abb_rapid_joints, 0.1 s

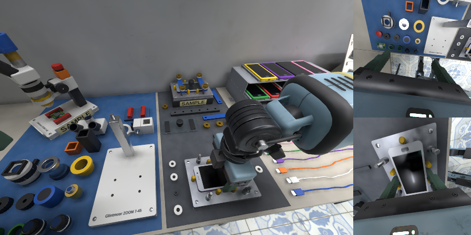R joints 139 38 -108 132 -86 75 -5, 374 -135 31, 0 1 -100, -99 -11 0, 73. L joints 159 67 -83 126 126 -112 67, 334 300 264, 1 1 -100, 0 -100 -1, 110. Torso joints 319. Base. Camera 222 -2 414, 71 -2 -71, -3 -100 0
T_ROB_R: MoveAbsJ [138.9,38.1,-108.1,131.7,-85.8,75.4,-5.4], vmax, fine, tool0;
T_ROB_R: g_MoveTo 73.4;
T_ROB_L: MoveAbsJ [158.9,66.8,-83.2,126.0,126.4,-112.2,67.5], vmax, fine, tool0;
T_ROB_L: g_MoveTo 110.0;
Set_torso [319.3];
Set_base [0.0,0.0,0.0];

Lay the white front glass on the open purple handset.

T_ROB_R: MoveAbsJ [138.7,38.1,-108.3,131.8,-86.1,75.2,-5.3], vmax, fine, tool0;
T_ROB_R: g_MoveTo 85.8;
